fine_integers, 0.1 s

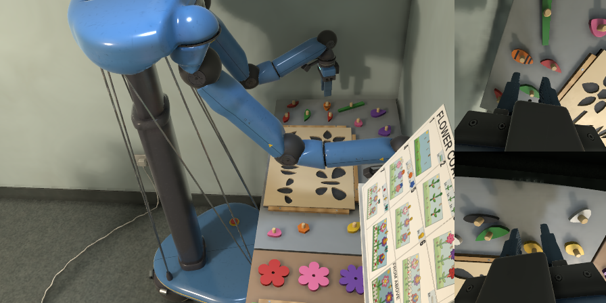R 604 -336 54, 0 0 -100, 1 -100 0, 34. L 540 250 101, 0 0 -100, 0 -100 0, 34. Base. Camera 133 -1282 1185, -1 76 -65, 99 -9 -13
60394,-33622,5448,-31381,-214,51,3400,54005,24966,10140,-31415,-6,-25,3376,0,0,0

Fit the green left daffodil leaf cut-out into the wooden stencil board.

59907,-28621,6186,-31316,-2540,51,3400,53989,24998,10135,-31421,-5,-26,3376,19,6,3
